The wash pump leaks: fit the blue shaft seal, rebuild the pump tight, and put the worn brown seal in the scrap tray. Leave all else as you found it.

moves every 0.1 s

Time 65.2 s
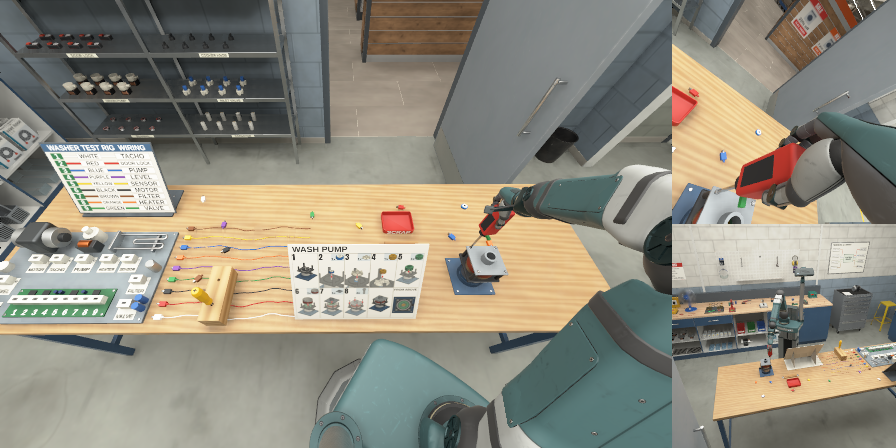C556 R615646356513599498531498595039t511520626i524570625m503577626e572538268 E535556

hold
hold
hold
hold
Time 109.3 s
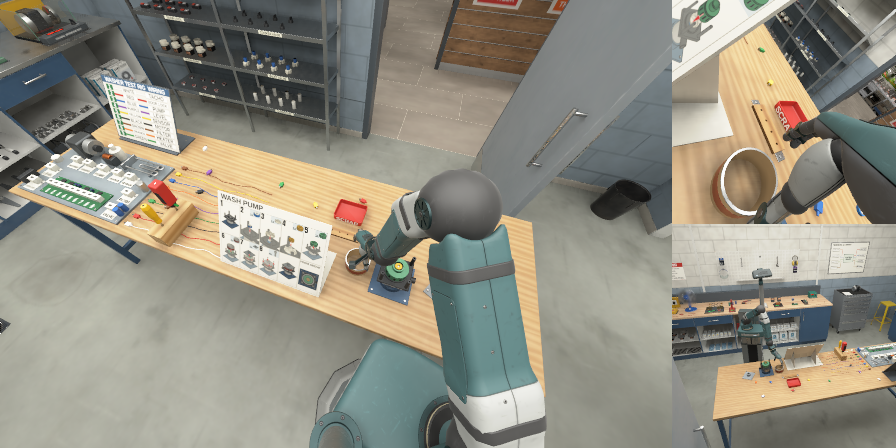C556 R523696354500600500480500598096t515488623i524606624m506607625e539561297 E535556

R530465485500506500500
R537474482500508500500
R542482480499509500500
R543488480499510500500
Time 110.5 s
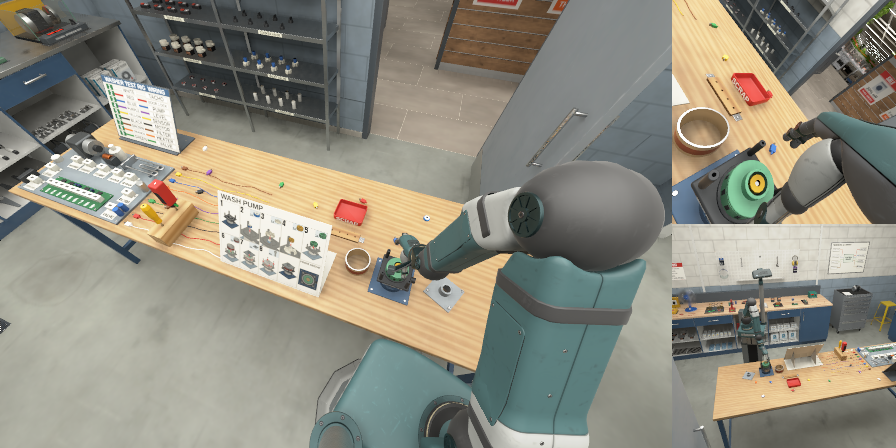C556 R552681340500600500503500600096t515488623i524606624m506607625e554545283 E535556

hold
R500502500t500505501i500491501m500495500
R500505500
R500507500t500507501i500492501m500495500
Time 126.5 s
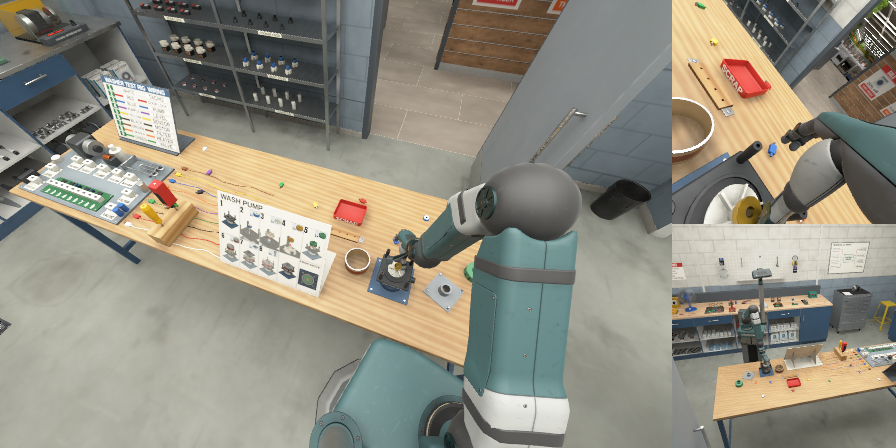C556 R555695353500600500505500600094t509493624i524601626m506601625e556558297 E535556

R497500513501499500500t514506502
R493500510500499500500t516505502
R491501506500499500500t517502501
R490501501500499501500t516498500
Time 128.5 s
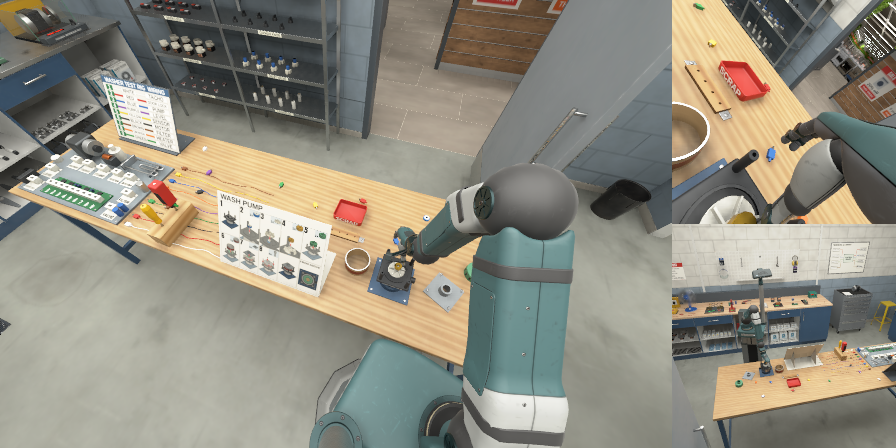C556 R555695355500600500505500600094t507492623i524601626m506601625e556559297 E535556

R490500505500498500500t508503501
R488500502500498500500t511502502
R488500497500498500500t514499501
R491501493500498500500t512497500
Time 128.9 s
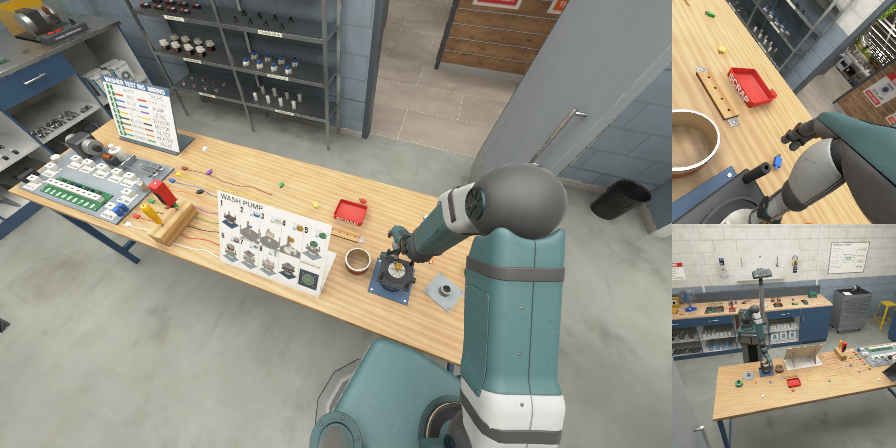C556 R550695356500600500501500600088t516498626i524601626m506601625e553559297 E535556

R494500491t506496499
R497500489t502495499
R501499489t497497500
R505500490500501500500t495498500
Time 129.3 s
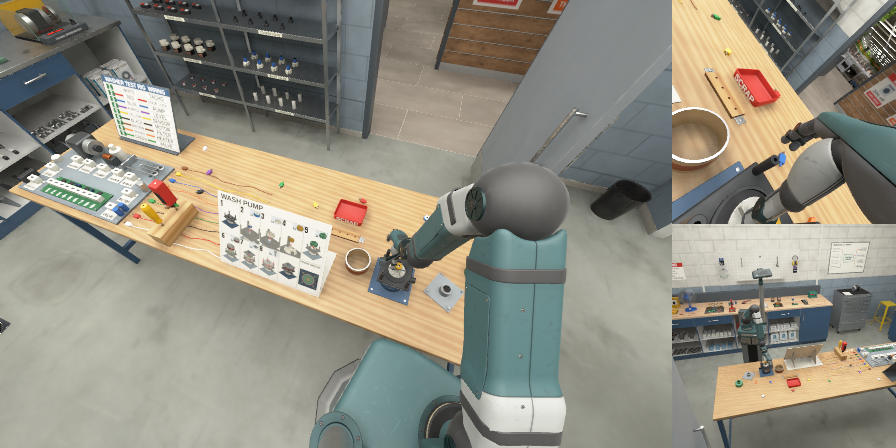C556 R549695351500600500500500600093t520493625i524601626m506601625e553558296 E535556

R508500492500502500500t494499500
R511500495500503500500t493499499
R512500498500503500500t490499499
R512500502t488502500
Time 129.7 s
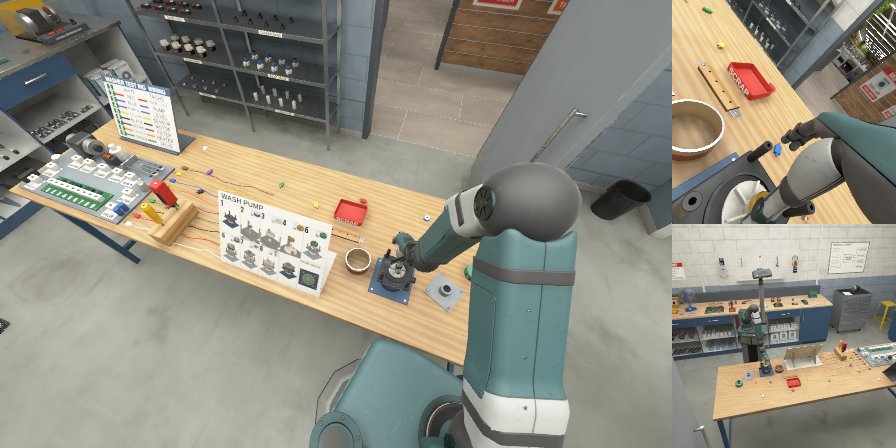C556 R553695350500600499504501600096t520487623i524601626m506601625e555557296 E535556

R511500507501502500500t489506501
R507500511t493508501
R503500512t497508502
R499499512500499500500t501508502
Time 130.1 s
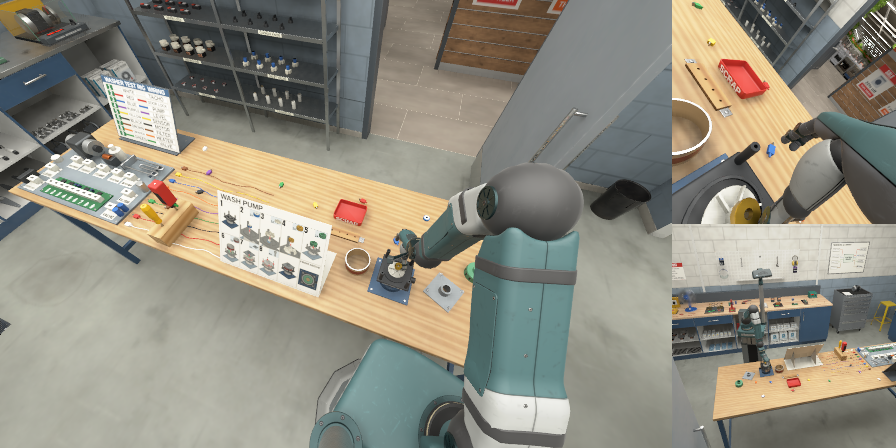C556 R556695353500600500506500600094t507492623i524601626m506601625e556558297 E535556

R495499511500498500500t504507502
R492500509500498500500t505504501
R490500505500498500500t506501501
R488500501500497500500t507499501
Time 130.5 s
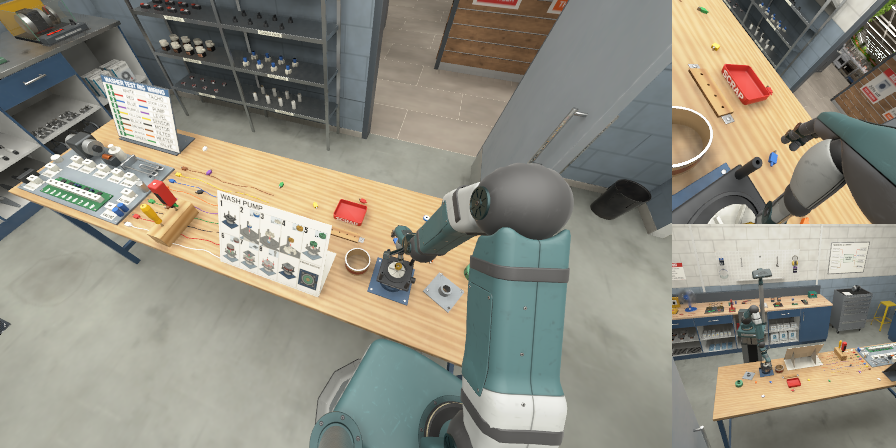C556 R552694356500600500503500600087t508499625i524601626m506601625e554559297 E535556

R488500498500497500500t509497500
R490500494t509495500
R493500491500499500500t506494499
R497500489t503493499
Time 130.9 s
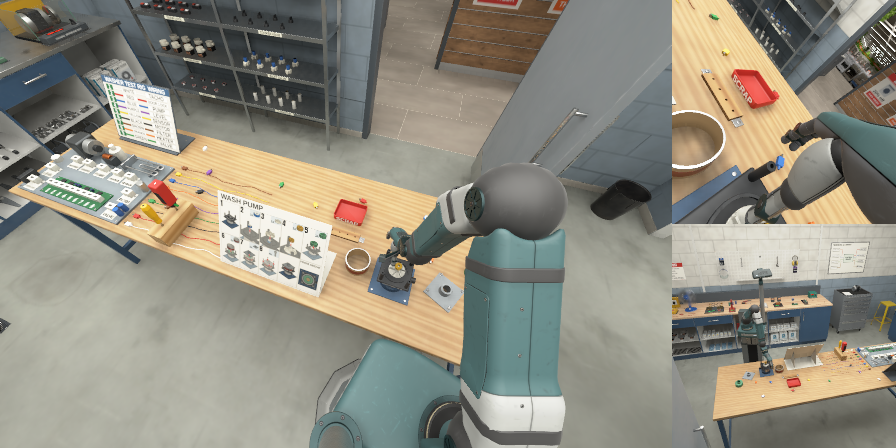C556 R549695354500600500500500600090t519496625i524601626m506601625e552558297 E535556

R500500488t500494498
R505499490500501500500t498495499
R509500492500502500500t496497499
R511500495500503500500t495499499
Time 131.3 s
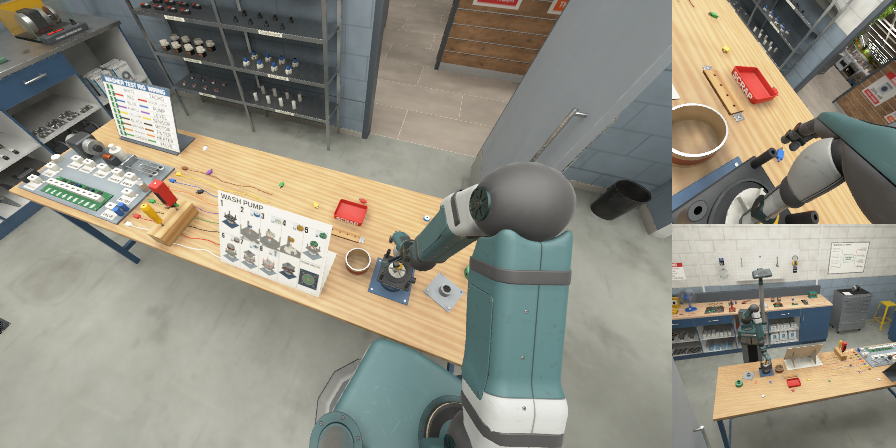C556 R551694350500600500502500600096t522490624i524601626m506601625e554557296 E535556

R512500498500503500500t493500499
R512500503500502500500t491501499
R510500507500502500500t491503500
R507499510t492506501
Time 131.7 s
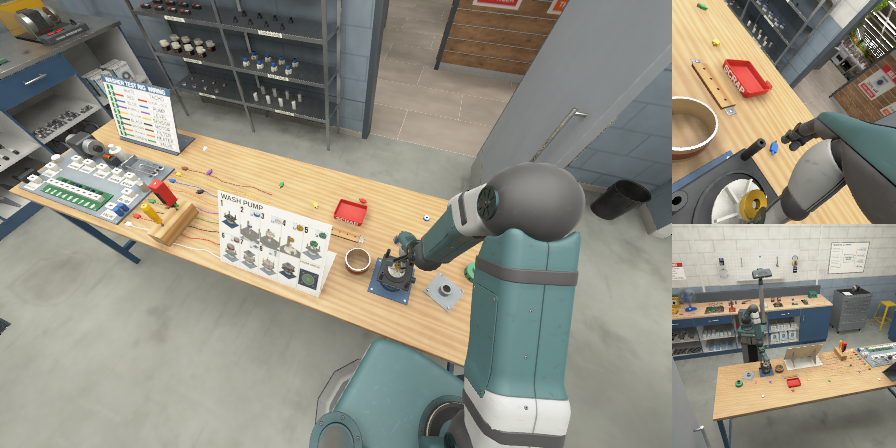C556 R556694351500600499506501600096t514487622i524601626m506601625e556558296 E535556

R504499513t495507502
R500500513t498507502
R495500512501499500500t502508503
R495500508t505507503
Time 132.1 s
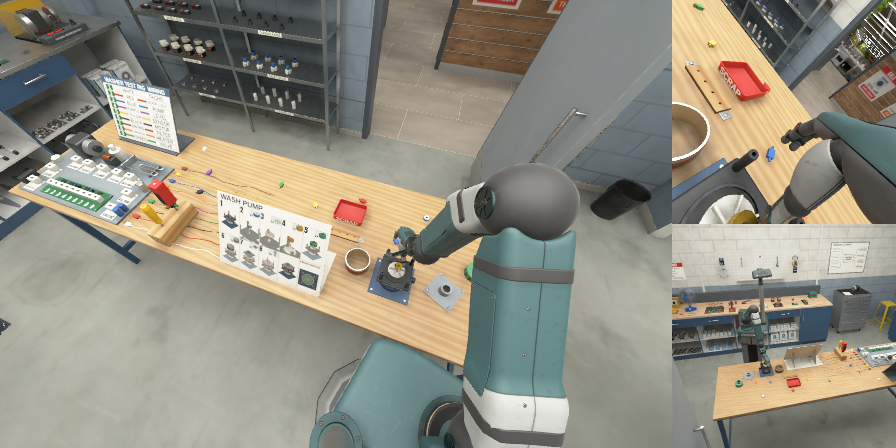C556 R555694355500600500505500600094t507492623i524601626m506601625e556559297 E535556

R497500504t507506502
R499500501500500500500t508503501
Rt509500501
hold
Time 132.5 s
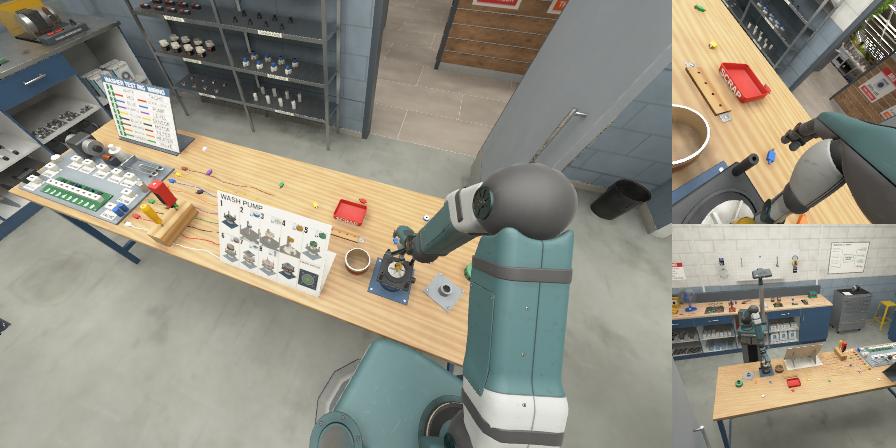C556 R554694356500600500505500600088t510498625i524601626m506601625e555559297 E535556

Rt510497500
Rt509496499
Rt509494499
Rt507492499
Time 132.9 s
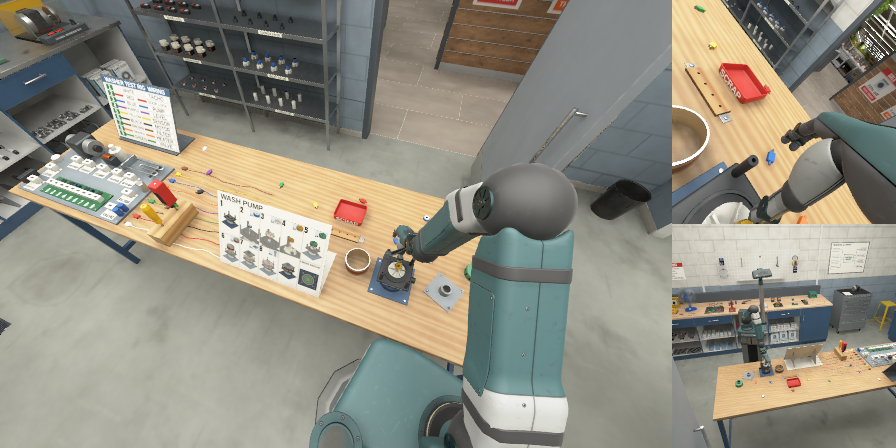C556 R554694356500600500504500600087t516499626i524601626m506601625e555559297 E535556

Rt506491498
R501501498t504490498
Rt502490497
Rt501489497
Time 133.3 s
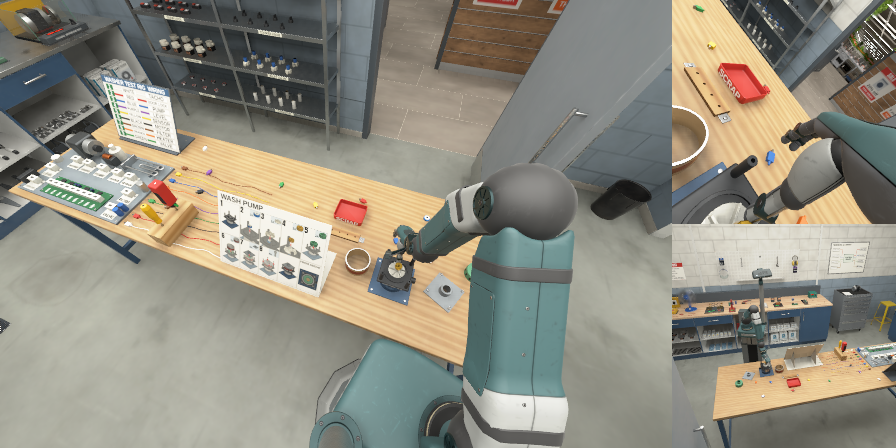C556 R555694356500600500505500600089t520498626i524601626m506601625e555559297 E535556

Rt499488497
R496501498500499500500t498487496
R491501499500498500500t497487496
R488501497499497500500t497487496
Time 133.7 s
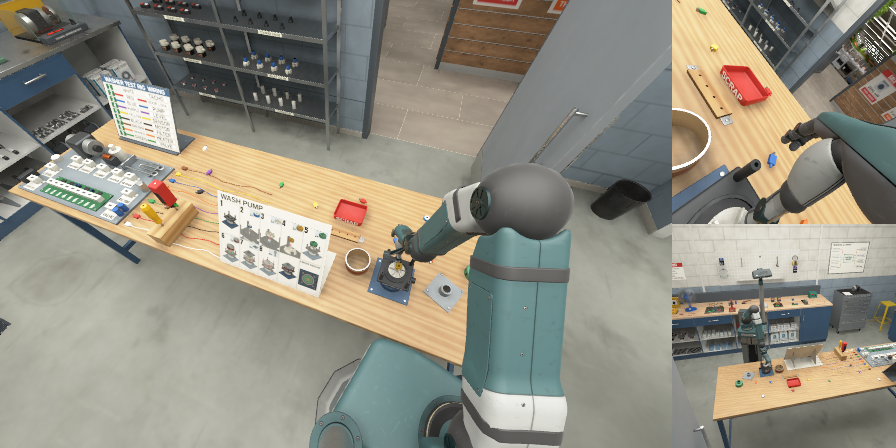C556 R552694357500600500503500600091t516495625i524601626m506601625e555559297 E535556

R487500495499497500500t497487496
R489500491500498500500
R492500487500499500500t502486496
R497501484t503485496
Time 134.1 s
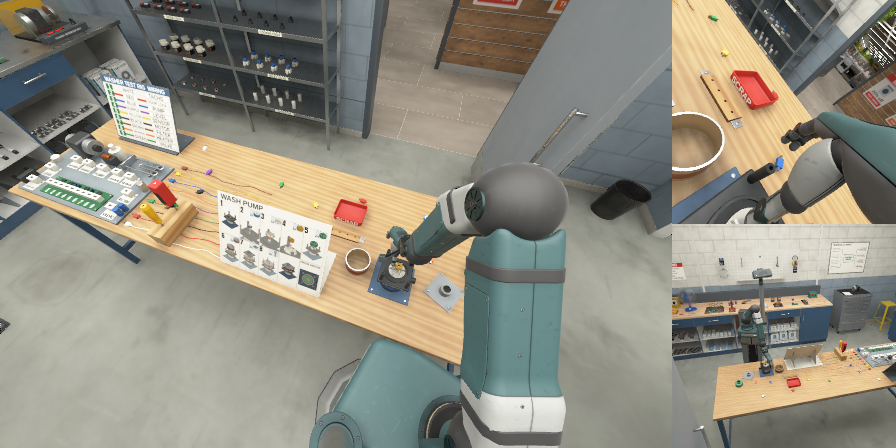C556 R549694354500600500500500600095t519491624i524601626m506601625e553558296 E535556

R502500485t498486495
R507500490500501500500t496493497
R509500493500502500500t498504501
R510500496500503500500t499509504
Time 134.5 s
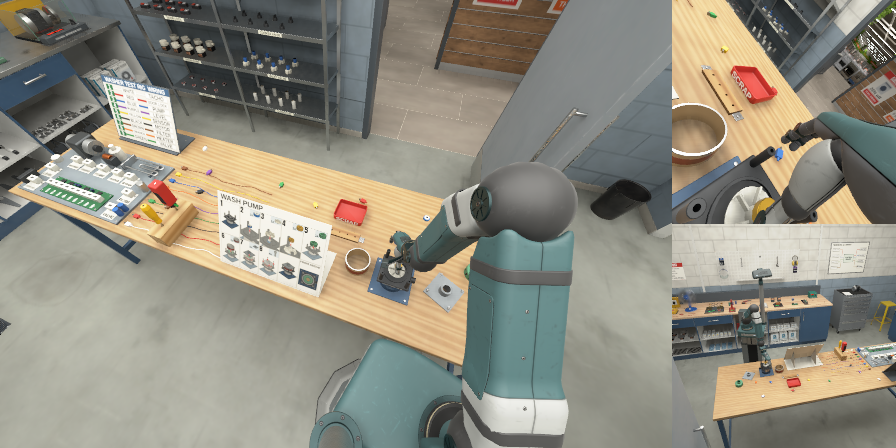C556 R551694350500600500502500600096t515482621i524601626m506601625e554557296 E535556

R512500499500503500500t500510504
R512500504
R510500508500502500500t499508502
R506500512t497509503
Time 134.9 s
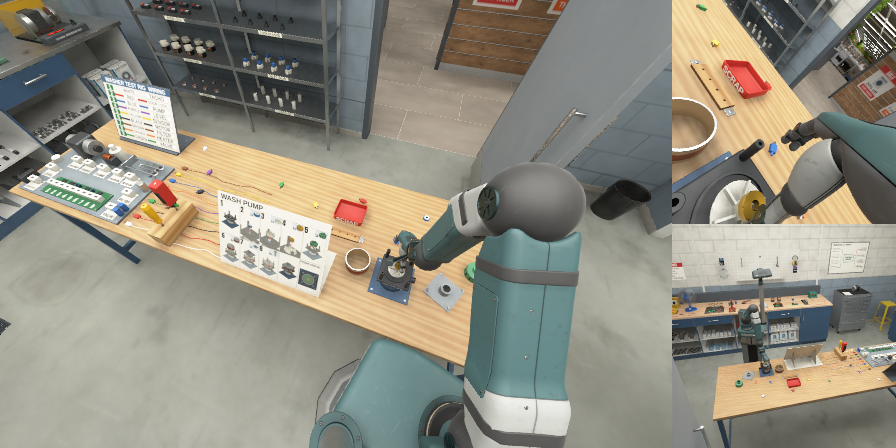C556 R556694351500600500506500600096t515485622i524601626m506601625e556557296 E535556

R502500513t498512503
R498499514500499500500t501514504
R494500512t505515505
R491500509500498500500t509512504
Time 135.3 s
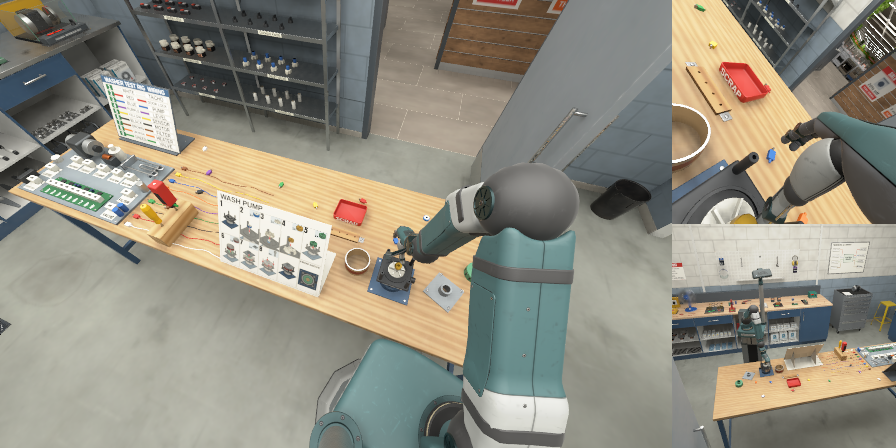C556 R554694356500600499504501600088t509498625i524601626m506601625e555558297 E535556

R489500504501498500500t510506502
R489500499501498500500t506498500
R490500496500498500500t500493498
R492500493500498500500t498492498
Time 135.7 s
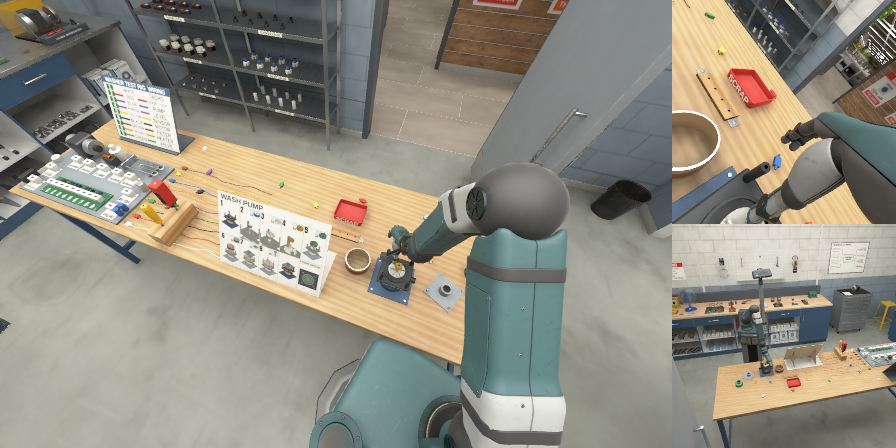C556 R550694355500600500501500600088t517498626i524601626m506601625e553559297 E535556

R494500490
R499500488t498492498
R503500487t498490498
R507500489500501500500t496490498
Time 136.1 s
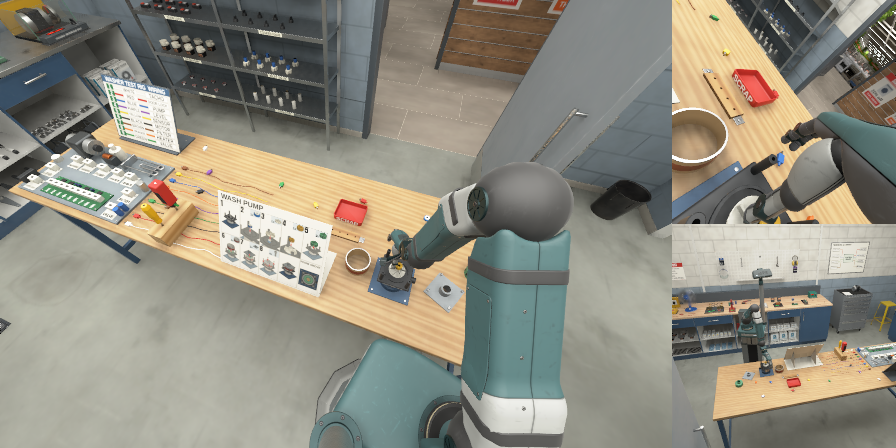C556 R550694351500600500501500600091t521495625i524601626m506601625e553557296 E535556

R510500492500502500500t493490497
R512500496500502500500t490493498
R512500501500502500500t489498499
R510500505500502500500t493502500
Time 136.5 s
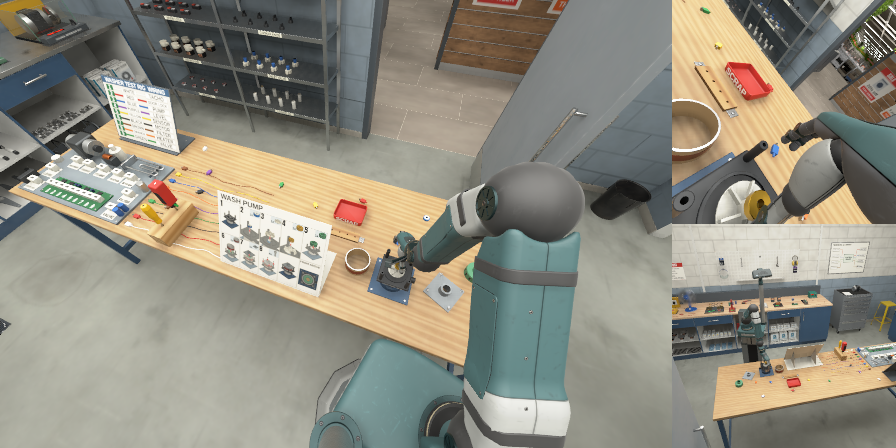C556 R554694350500600500505500600096t512486622i524601626m506601625e555557296 E535556

R508500508500502500500t497504501
R504500510t500505502
R501500511t503505502
R497500511500499500500t505505502
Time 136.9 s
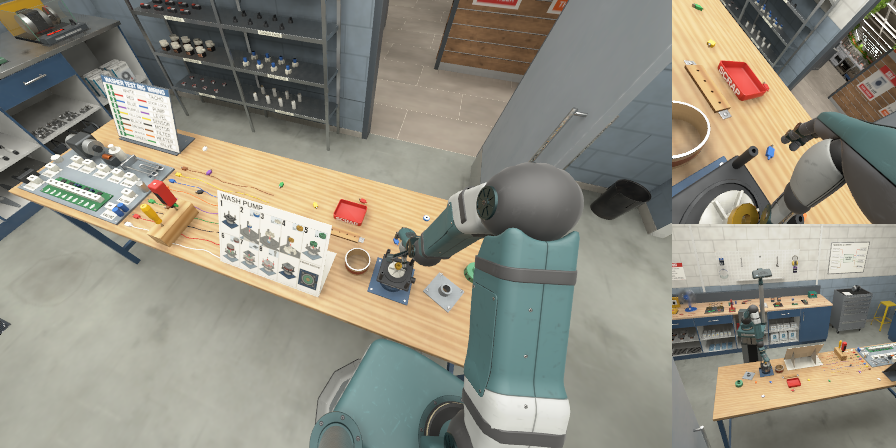C556 R555694354500600500506500600096t508490623i524601626m506601625e556558296 E535556

R493500509500498500500t507505502
R490500505500498500500t509503502
R488500502500498500500t510501501
R488500501500498500500t509498500
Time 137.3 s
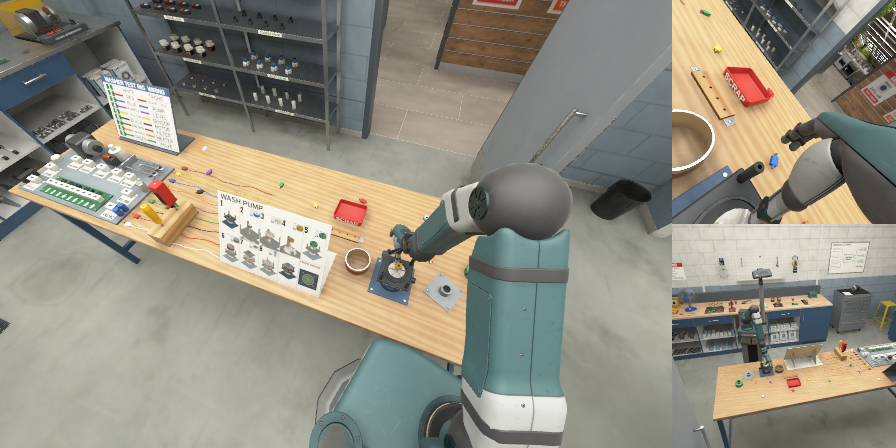C556 R551694357500600500502500600090t516496625i524601626m506601625e554559297 E535556

R488497504500497500500t505497499
R491492504t500497499
R494488502500499500500t498498500
R497487500t497499500
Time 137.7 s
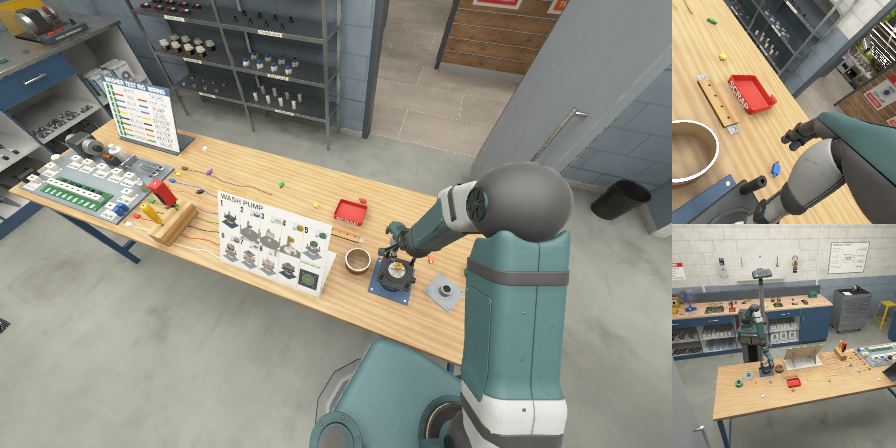C556 R548690358500600500499500600093t517493624i524601626m506601625e552557295 E535556

R499489500
R500494500
R500498501t499500500
hold
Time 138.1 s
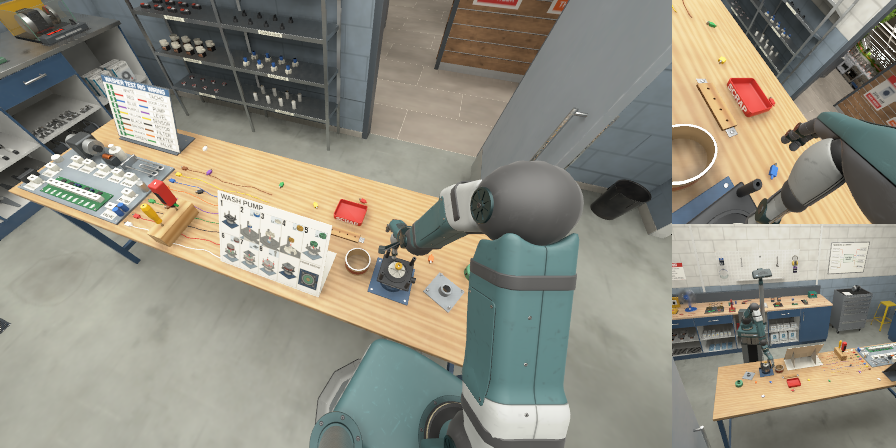C556 R548688358500600500499500600093t515493624i524601626m506601625e552555294 E535556

hold
R501500495t500504500i500496500m500496500
R502499490t500511500i500488500m500488500
R502499488t500511500
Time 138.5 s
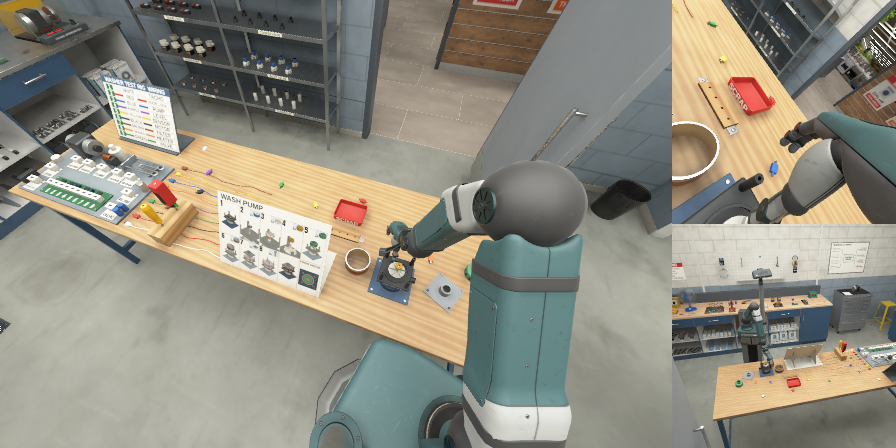C556 R548688355500600500500500600078t515500625i524592626m506594625e552554293 E535556

R502500489t500510500i500490500m500488500
R503500489t500510500i500489500m500488500
R503499489500501500500t500510500i500489500m500488500
R503499489t500510500i500490500m500488500
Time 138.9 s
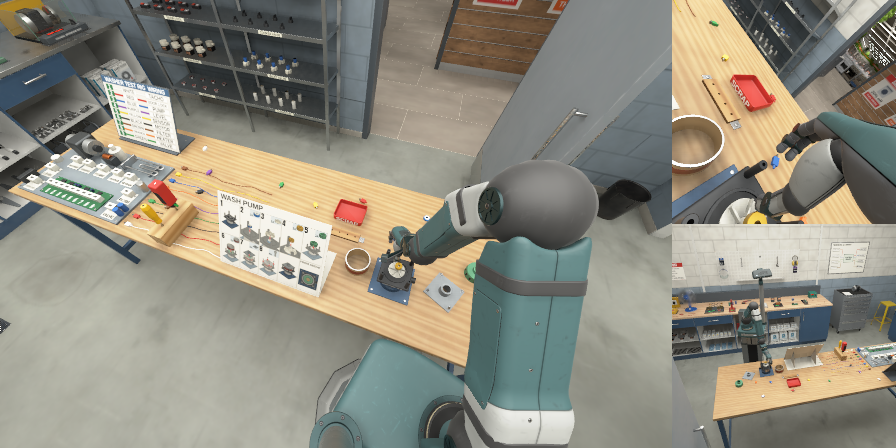C556 R549688351500600500500500600053t515512625i524580626m506579626e553553292 E535556

R503500489t500509500i500489500m500489500
R502500489t500509500i500494500m500495500
R502500489t500500499i500498500
R503499489500501500500t500510498i499493499m500493498
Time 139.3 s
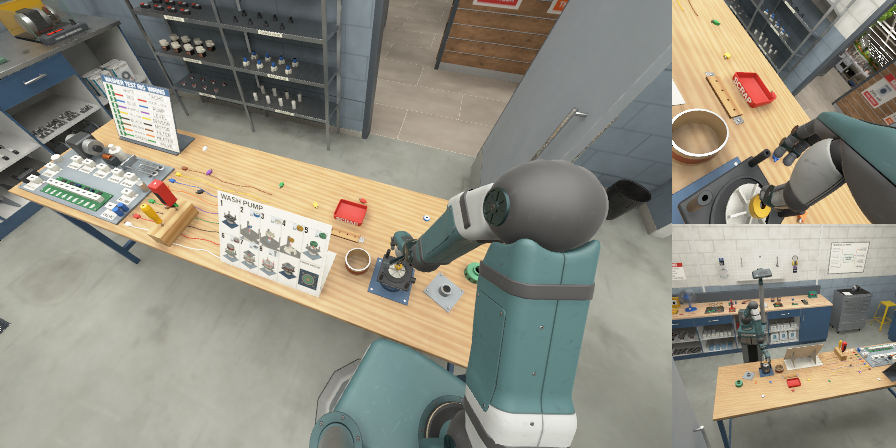C556 R550688346501600500501500600039t515519624i524572626m506572626e553551290 E535556

R503499488t500504500i500498500m500498500
R503500488t501512498i499493498m500494498
R502501489t500500501i500502500m500502501
R502503490
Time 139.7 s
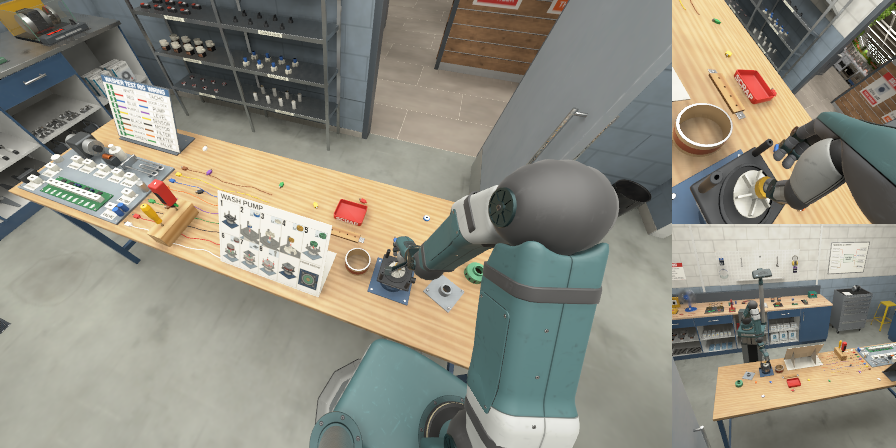C556 R551688341501600500502500600027t516527624i523568625m506568625e554550289 E535556

R502505491
R502508494
R502510496500500500500
R501511498
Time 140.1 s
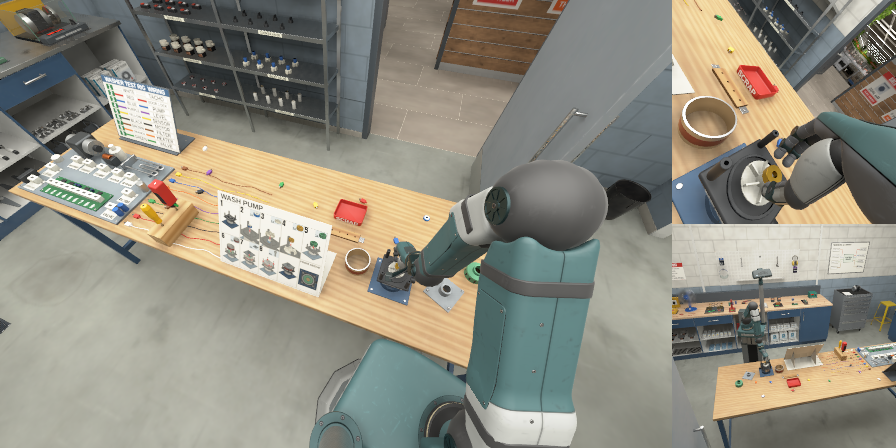C556 R552691339501600500502500600031t515524625i523570625m506570626e554552291 E535556

R500510499
R500507499
hold
hold
hold
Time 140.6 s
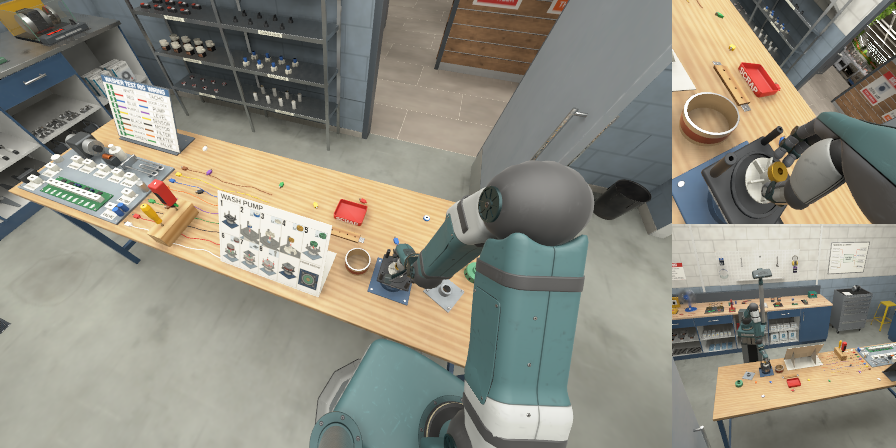C556 R552694339501600500502500600031t515524625i523570625m506570626e554554293 E535556

Rt500506500i500495500m500495500
hold
Rt500506500i500495500m500494500
Rt500505500i500495500m500494500
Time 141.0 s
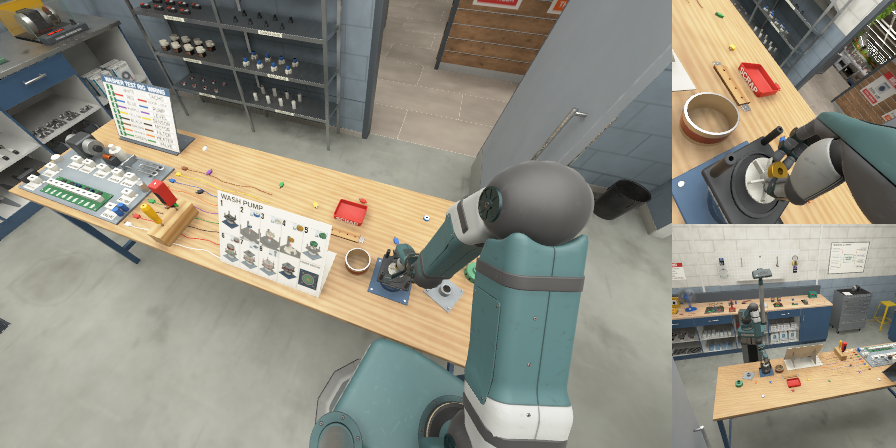C556 R552694339501600500502500600021t516529625i523565625m506565626e554554293 E535556

Rt500503500i500495500m500497500
Rt500500499i500495500m500500499
Ri500495500
Rt500507498i500498499m500495498
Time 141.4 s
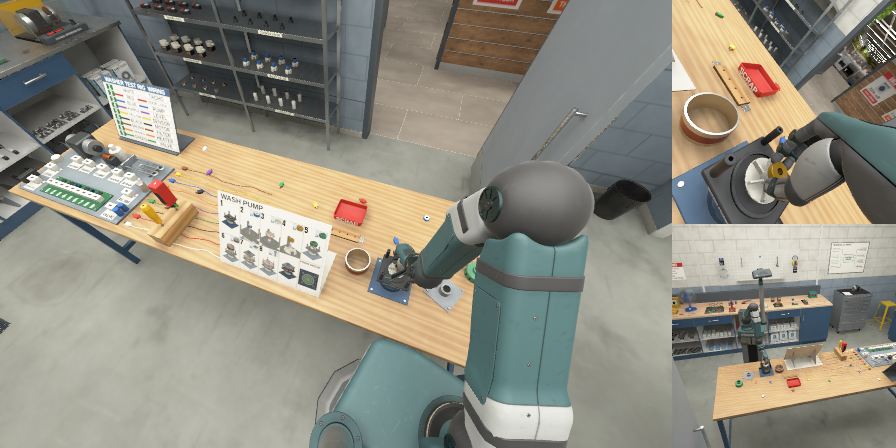C556 R552694339501600500502500600019t515529624i524561626m506565625e554554293 E535556

Rt501514497i499496498m500492498
hold
Rt501514496i499495498
Rt501514496m500492497
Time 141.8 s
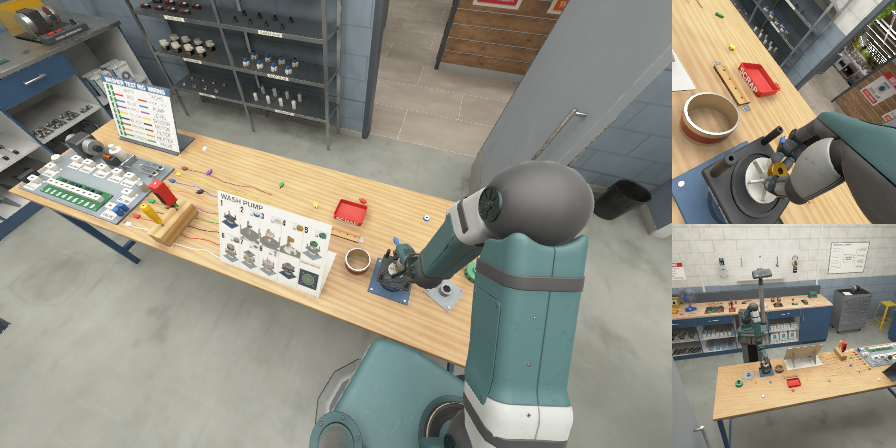C556 R552694339501600500502500600016t516531625i524561625m506563626e554554293 E535556

hold
Rt500514496
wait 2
R500496500
R500492500500501501500
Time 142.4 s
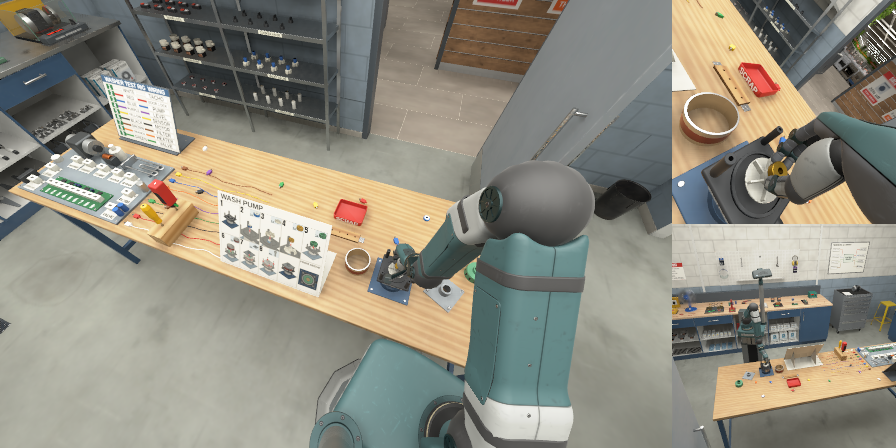C556 R552693339501600500502500600016t516531624i524561625m506563626e554554293 E535556

R500490500
R501491500
R501495500
hold
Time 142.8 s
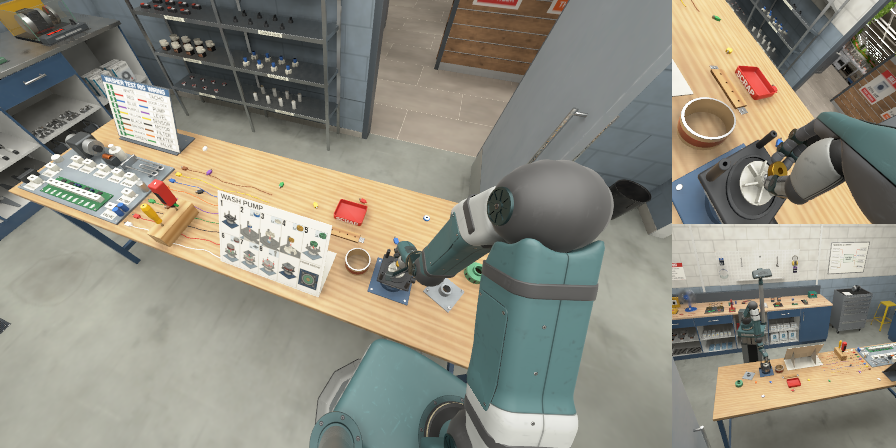C556 R552690339500600500503500600016t516531624i524561625m506563626e554551290 E535556

hold
R500494500
R500488500
R501480502500501500500
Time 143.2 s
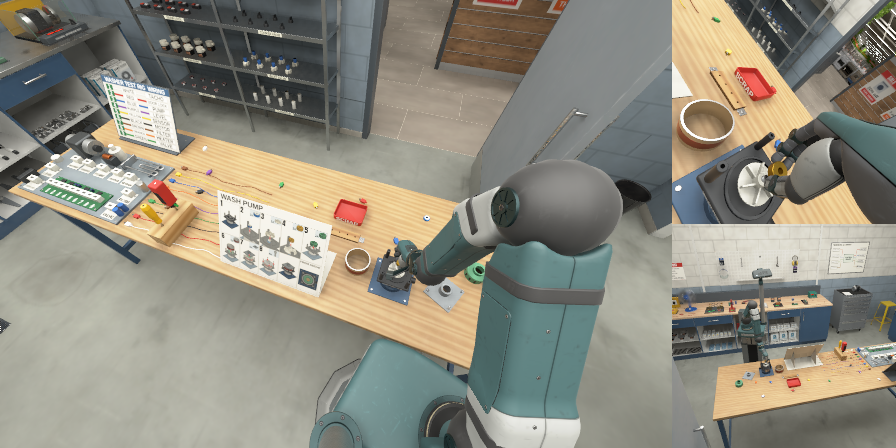C556 R552687339500600500503500600016t516531624i524561625m506563626e554549288 E535556

R503475506
R508482515500502500500
R514494524500503500500
R520508535499504500500
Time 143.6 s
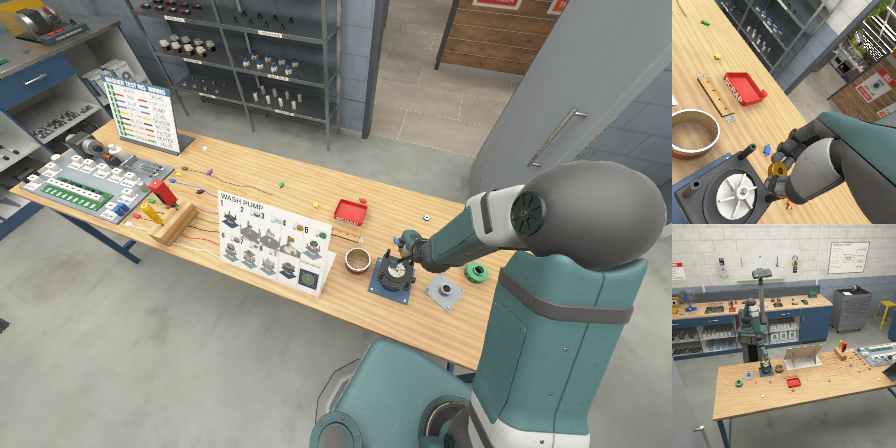C556 R555680345500600500506500600016t516531624i524561625m506563626e555546284 E535556

R524517542500505500500
R526524544500505500500t500515496i499494499m499491497
R526527543500504500500t501517495i499493498m499490496
R525530542501504500500t501518494i499492497
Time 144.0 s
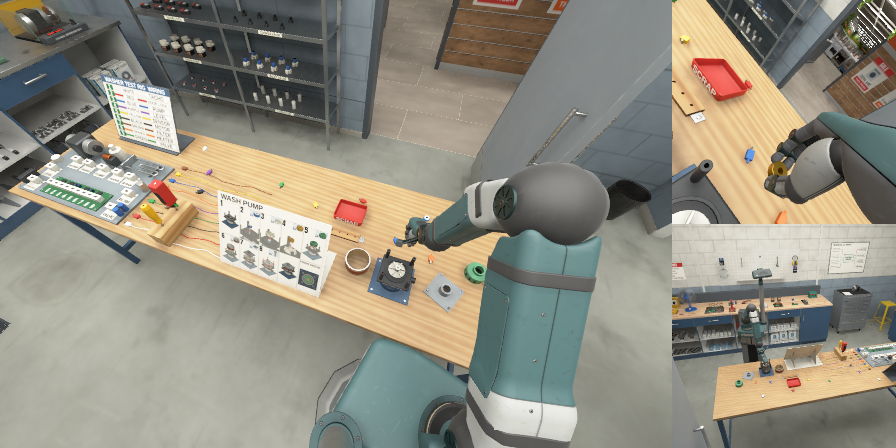C556 R565690363500600499512501599016t516532625i524561625m506563626e560558296 E535556

R525533541501504500500t501519494m500489496
R524534540501503500500
R524535539501503500500
R522536537501503500500
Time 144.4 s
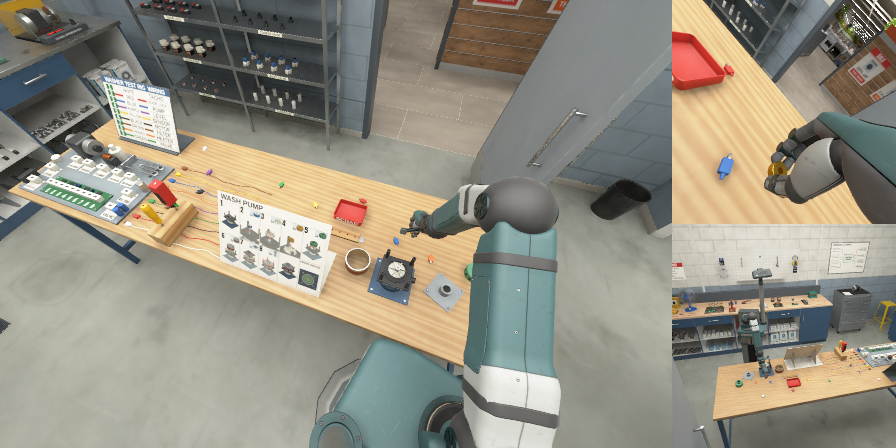C556 R575704380500600499518501598015t516532625i524561625m506563626e566575307 E535556

R520538533
R514539523501501499500
R508537511
R503527503
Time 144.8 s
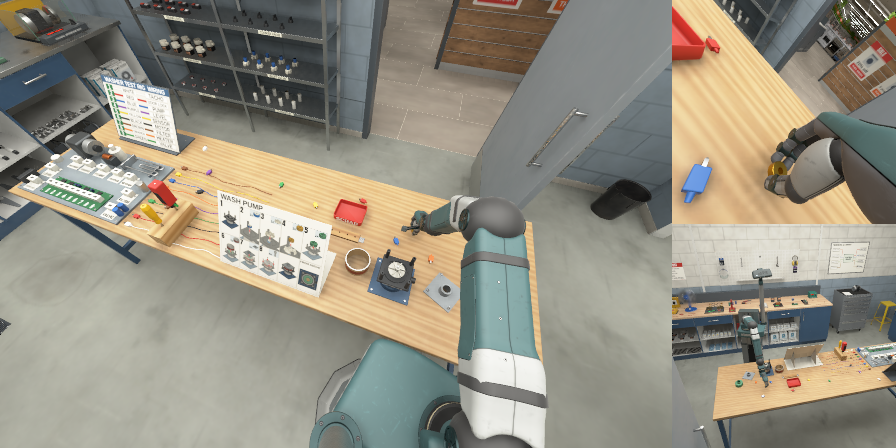C556 R580718390500600499520501598015t516532625i524561625m506563626e569594313 E535556

R500517500
R500507500
R500503500501500500500
hold
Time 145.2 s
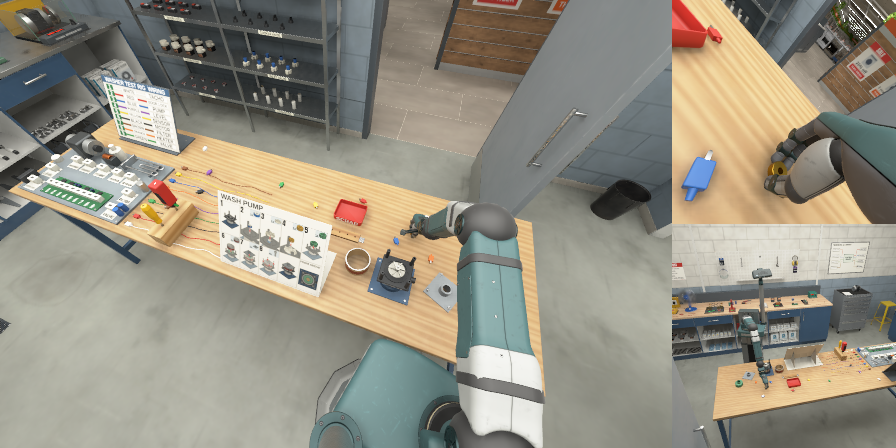C556 R581724391500600500520500598015t516532625i524561625m506563626e569598314 E535556

hold
R500500500
hold
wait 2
Rt500512497i499496499m500493498
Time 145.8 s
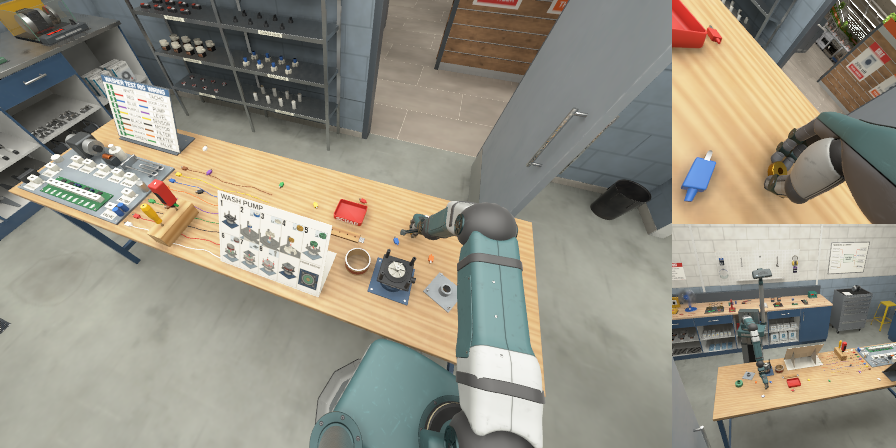C556 R581724391500600500520500598015t516532625i524561625m506563626e569598314 E535556

Rt500502500i500499500m500499500
Rt500498500i500502500m500502500
Rt500497500i500504500m500504500
Rt500492499i500508500m500508499
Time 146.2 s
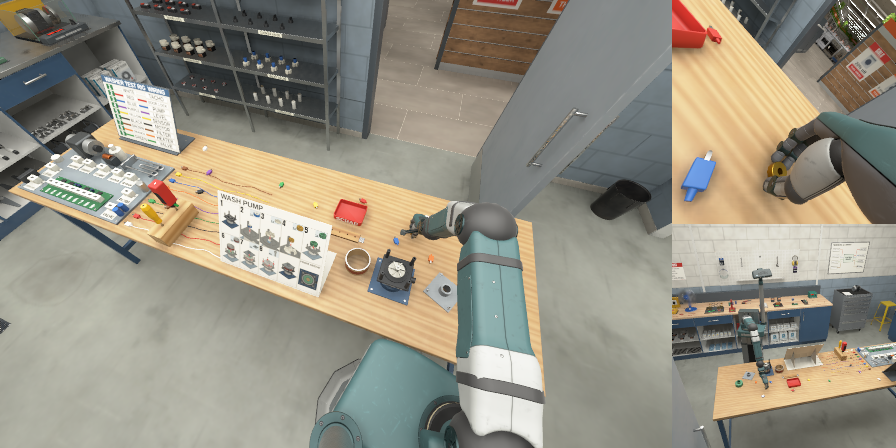C556 R581724391500600500520500598020t516529625i524563625m506565626e569598314 E535556

Rt499486499i500514500m500513499
Rt499485499i500510500
Rt499491500m500505500
Rt500499500
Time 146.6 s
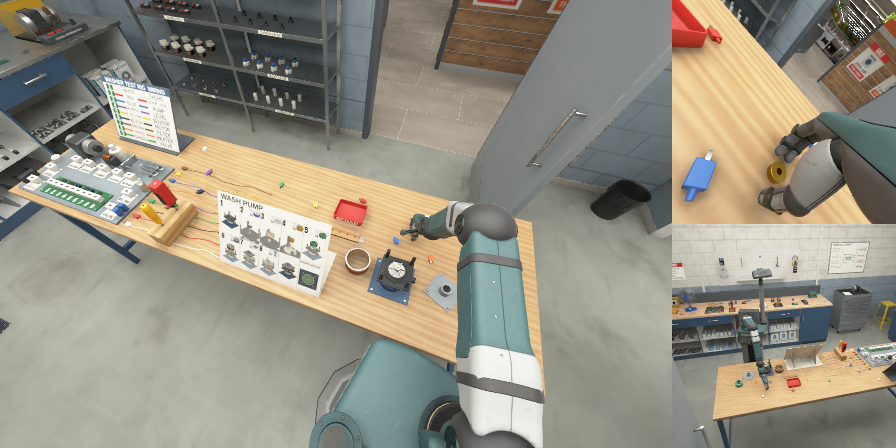C556 R581724391500600500520500598046t515515624i524575625m506577625e569598314 E535556

Rt500503500m500498500
hold
Rm500499500
R500498500
R500492500
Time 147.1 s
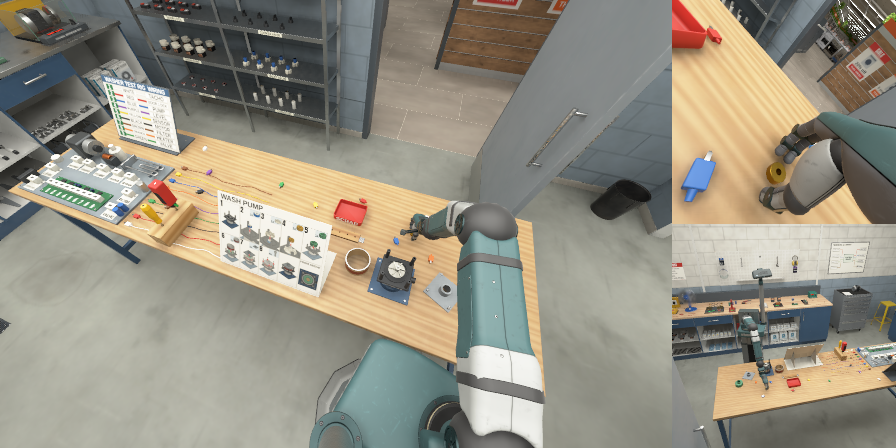C556 R581723391500600500520500598043t515518624i524575625m506575625e569598314 E535556

R500482499
R499470498
R496462493
R491461484
